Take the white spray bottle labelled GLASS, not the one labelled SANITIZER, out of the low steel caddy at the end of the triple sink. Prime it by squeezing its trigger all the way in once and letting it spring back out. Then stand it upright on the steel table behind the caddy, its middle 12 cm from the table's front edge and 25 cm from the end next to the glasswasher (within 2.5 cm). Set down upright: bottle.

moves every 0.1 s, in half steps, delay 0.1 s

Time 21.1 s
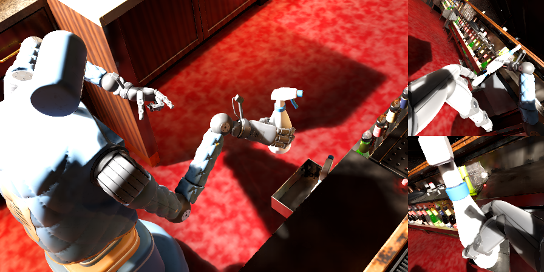C551 R530792492555558560574500433072t517499624i527587625m506589624r484587621e441807429 L421801527540523412412485456071t517513622i529395624m506456575r487460566e313754572

R499452497e491452509 L499456497e506456494
R499454497e491452509 L499458497e507456492
R497456496e492452507 L498458499e507456492
R496454498e492452507 L498456499e506456494
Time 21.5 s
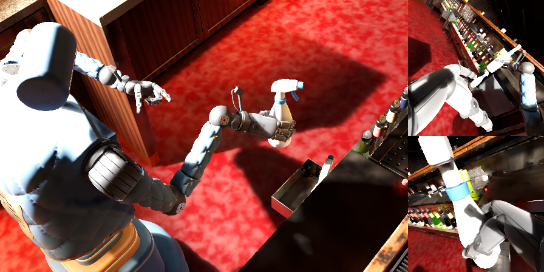C551 R530782492555558560574500433072t517499624i527587625m506589624r484587621e438795430 L421791527540523412412485456071t517513622i529395624m506456575r487460566e313741570

R498454499e493452508 L499456497e506456494
R498456499e493452508 L499458497e507458492
R499454497e493452508 L498458499e506458494
R497456496e493452508 L498460499e506458494
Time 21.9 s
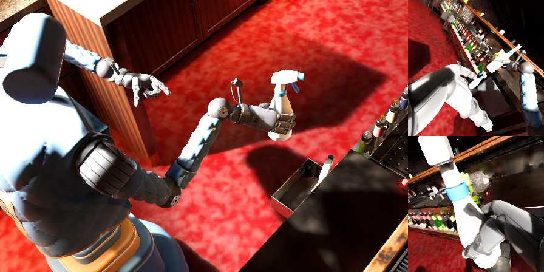C551 R530774492555558560574500433072t517499624i527587625m506589624r484587621e436785431 L421782527540523412412485456071t517513622i529395624m506456575r487460566e313732568

R499454497e493452508 L499458497e506458494
R499454497e492452510 L499456497e506458494
R499454497e492452510 L499456497e506458494
R496456498e493452508 L499458497e507458495
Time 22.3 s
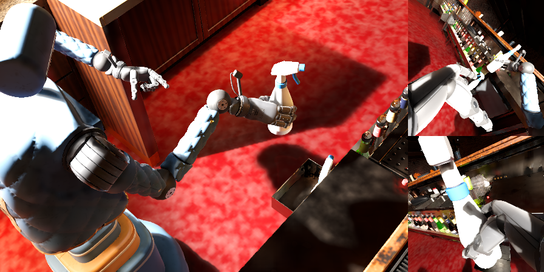C551 R530766492555558560574500433072t517499624i527587625m506589624r484587621e434777432 L421774527540523412412485456071t517513622i529395624m506456575r487460566e313725567

R496458498e494452506 L498460499e508460493
R499458497e493452508 L498460499e506458494
R499456497e493452508 L499460497e507460495
R499454497e494450511 L501458498e507460495
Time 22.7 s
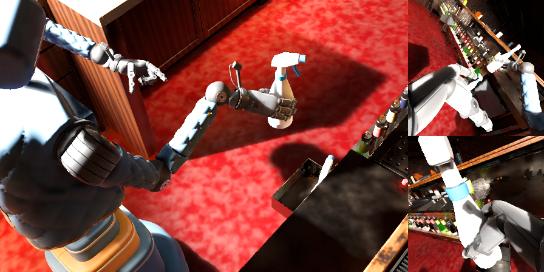C551 R530758492555558560574500433072t517499624i527587625m506589624r484587621e432767433 L421766527540523412412485456071t517513622i529395624m506456575r487460566e313716565

R496454498e491450511 L498456499e506458494
R496454498499500502500e491450511 L498456499e506456494
R497458496e492450510 L499460497499500502500e507460495
R499462497e491452509 L499466497e508464493
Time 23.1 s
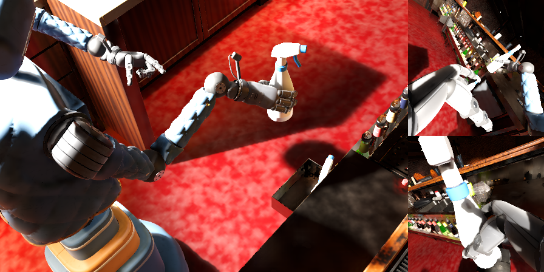C551 R530749492554559560574500433072t517499624i527587625m506589624r484587621e430757435 L421757528540523412412484456071t517513622i529395624m506456575r487460566e314706564

R499470497e490456506 L499474497e508470493
R499478497e491468509 L498480499e507478495
R498484499e491480511 L498484499e505488498
Re494492511 Le504496500
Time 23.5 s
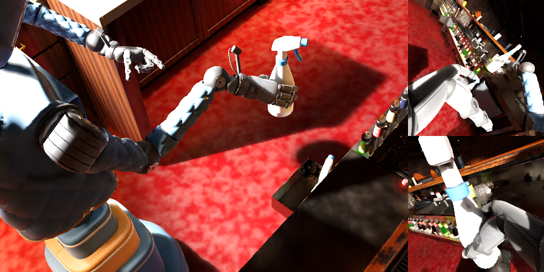C551 R530744492554559560574500433072t517499624i527587625m506589624r484587621e427748436 L421752528540523411412484456071t517513622i529395624m506456575r487460566e315700563

hold
hold
hold
R497492496
R495494497 L502494496
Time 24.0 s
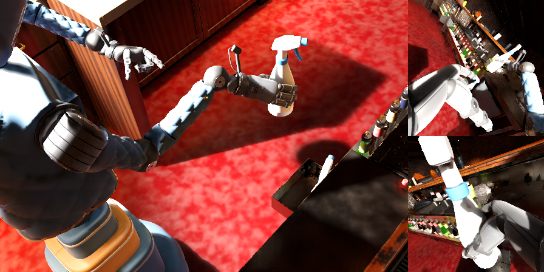C551 R530744492554559560574500433072t517499624i527587625m506589624r484587621e426747437 L421752528540523411412484456071t517513622i529395624m506456575r487460566e314699563

R481498501500492500500e500508484 L523484496504500500500
R464502507500482500500e500520463 L547470494509502500500
R448506512501476498500e504528443 L571456491515502502500
R436512517501470498500e509528430 L584448492519500503500
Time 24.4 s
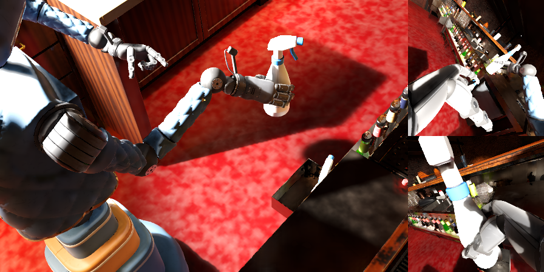C551 R526745493550559563578500437072t517499624i527587625m506589624r484587621e426749433 L426749527540526412412485456071t517513622i529395624m506456575r487460566e319697563

R433512518500468500500e515524424 L590444490520500502500
R431512517500466500500e524518424 L591442489520500502500
R430512519500466500500e532512426 L589442488520498502500
R431512521500468500500e538504427 L589442488520496502500
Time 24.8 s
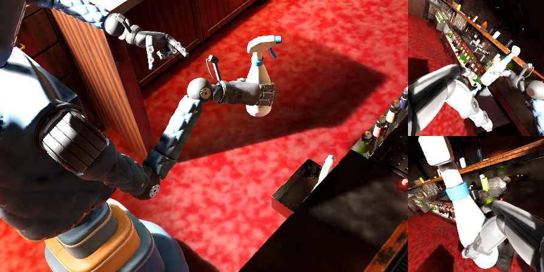C551 R509749499533559574592499460072t517499624i527587625m506589624r484587621e430755413 L448737526538540417412490454071t517513622i529395624m506456575r487460566e341683563

R432512520500468500500e544496433 L587442487518496501500
R432514520500466500500e535494444 L586440486518496501500
R432512520500466500500e518498460 L586444481518496501500
R434510521502468501500e509498471 L584448476519496499500
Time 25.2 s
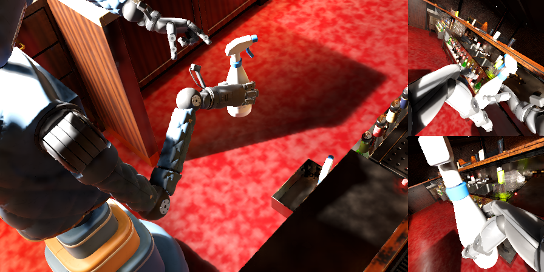C551 R494754504514559580599499484072t517499624i527587625m506589624r484586621e436755400 L468726523540551424413496451071t517513622i529395624m506456575r487460566e359668555

R443508516500472500500 L567476466514496499500
R455506512500478500500 L548504458
R473500508500488500500 L530524457
R490494501 L520524463
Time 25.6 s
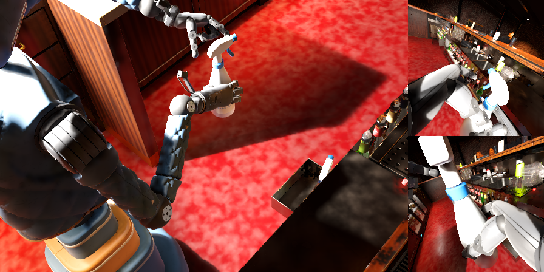C551 R483756507499559581600499501072t517499624i527587625m506589624r484586621e436755397 L481723517541557429414500450071t517513622i529395624m506456575r487460566e369666548

L513518473
L506510481
L501504489
hold
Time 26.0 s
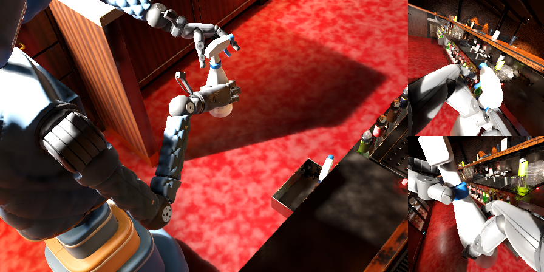C551 R482757507498559581600499503072t517499624i527587625m506589624r484586621e436755397 L485727510541557429414500450071t517513622i529395624m506456575r487460566e374671544

Rt502529500i499483499m500491500r499496500
hold
hold
hold
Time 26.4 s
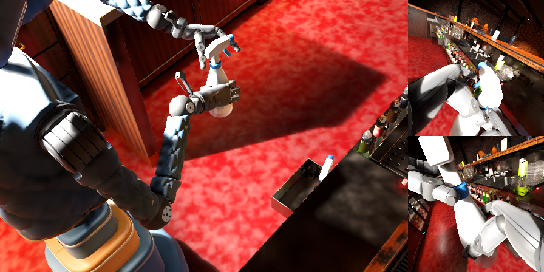C551 R482757508498559581600499503072t517499624i527587625m506589625r484587621e436755397 L485727510542557429414500449071t517513622i529395624m506456575r487460566e374671544

R497494501
L493496501
R496492500
hold
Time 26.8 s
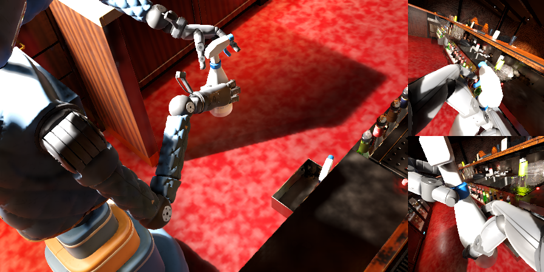C551 R482756508498559581600500503072t516499624i527586625m506589625r484587621e436755397 L485727511542557429414500449071t517513622i529395624m506456575r487460566e373671545

Rt504529500i499483499r499496499
Ri499483499r499496499
Ri499483499r499496500 Lt500495501i499510501
Ri499483499m500491499r499495500 L499496497
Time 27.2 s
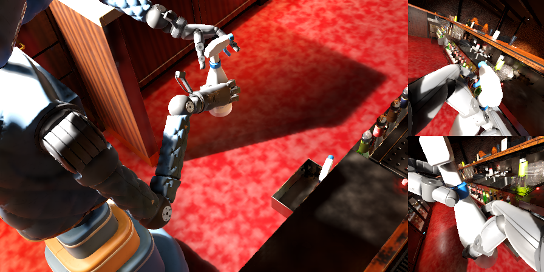C551 R482756508498559581600499503072t517499624i527586625m506589625r484587621e436755397 L485727511542557429414500449069t517512622i529398624m506456575r487460566e373671545

L501496498t500497501i499508501
Ri499483499r499495500 L501496498500502500500t500494501i499507501
Ri499483499r499495500 Lt500492500i500506500
Ri499483499r499496500 L499496497500502500500t500494500
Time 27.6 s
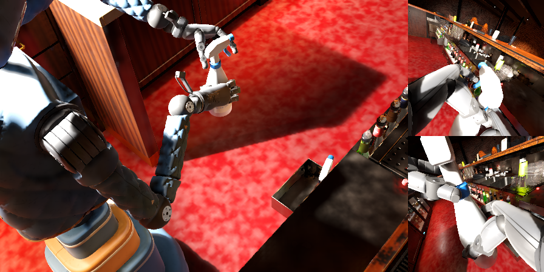C551 R482756508498559581600499503072t517499624i527586625m506589625r484586621e436755397 L485727510541557429413500450058t517506624i528408625m506456575r487460566e374670544

Ri499483499r499496500 Lt500496500i500504500
Ri499483499r499496500 L498496499t500494500i500506500
Ri499483499r499496500
Ri499483499r499496500 Lt499500500i500505500
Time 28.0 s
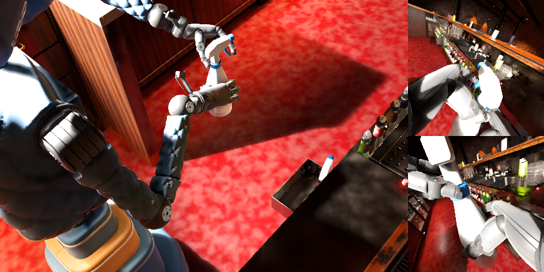C551 R482756508498559581600500503072t517499624i527587625m506589625r484586621e436755397 L486727510540557428413500451047t517499624i527415625m506456575r487460566e375670544

Ri499483499r499496500 Lt500502500i500505500
Ri499483499r499496500 Lt500495500i500504500
Ri499483499r499496500 Lt501481500i499513499m500501498r500500498
Ri499483499r499496500 L495496497t501470498i498522496m500500497r500500497
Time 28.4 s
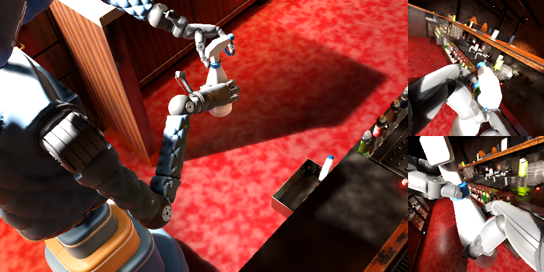C551 R482756508498559581600499503072t517499624i527587625m506589625r484586621e436755397 L486727510540557428413500451045t517498623i527418625m506456575r487460566e375670544

Ri499483499r499496500 L493496496t502468497i498526494m500500497r500500497
Ri499483499r499496500 L492496498t503471496i498525494m500500497r500500497
R496494498501500498500t502529500i499483499r499495500 L491498500t503470494i498522494m500500497r500500497
Ri499483499r499495500 L493496501t503470493m500500497r500500497
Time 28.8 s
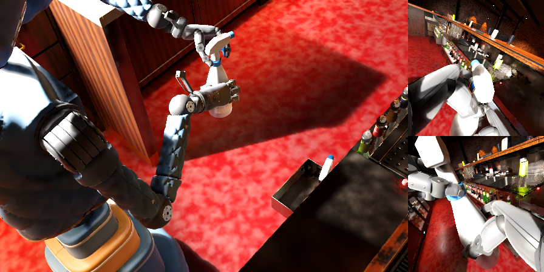C551 R482756508498559581600500503072t517499624i527587625m506589625r484587621e436755397 L485727509540557428413499451024t516485624i525433623m506456571r487460562e374670544

Ri499483499r499495500 L493496501t504469493i499519494m500500497r500500497
Ri499483499r499495500 L491496500m500500497
Rt504529500i499483499r499495500 L492498498m500500497r500499497
Ri500484499r499495500 L492498498
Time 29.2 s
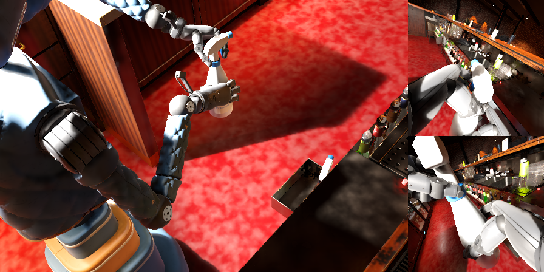C551 R482756508498559581600499503072t515499624i527586625m506589625r484587621e436755397 L483727509540557428413499451022t515483624i525434623m506456567r487459559e373670545

Rt505530500i500484499r499495500 L492496498m500500497
Rt506530500i500484499r499495500 L494496499r500499499
Ri500484499r499495500 L496496500501500498500
Ri500484499r499495500
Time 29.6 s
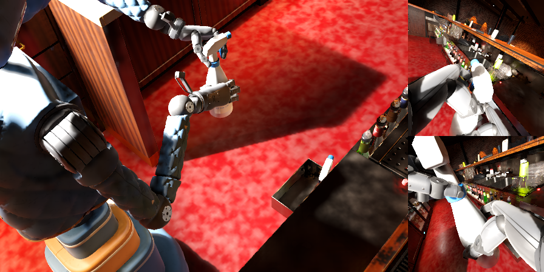C551 R482756508498559581600498503072t515499624i527586625m506589625r484587621e436755397 L483727508540557428413500451021t515483623i525434623m506456564r487458557e373670545

Ri499484499r499495500
Ri499484499r499495500 Lt502484497i499511497
Rt507530500i499484499r499495500 L497498501t500499500i500501500
Ri499484499r499495500 L499498502t500501500i500499500
Ri499484499r499495500 L500496500t500501500i500501500
Ri499484499r499495500 L500498500i500503500
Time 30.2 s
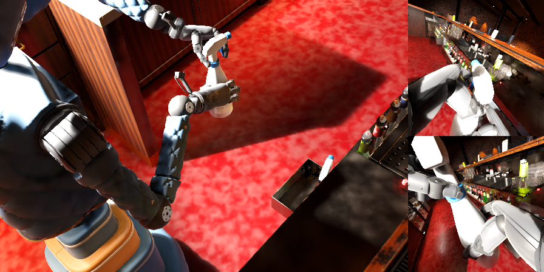C551 R481757508499559581600498503072t516499624i527586625m506589625r484587621e436755397 L483727509540557428413500451029t514488624i526428624m506456564r487458557e373670545

Ri499484499r499495500 L500498500t501498500
Ri499484499r499495500 L498498499t501502500i500497500m500501504r500501503
Ri499484499r499496500 L498498499t502507499i501488500m500500506r500502506
Ri499484499r499496500 L500498500t503512499i502481500m500499507r500502506
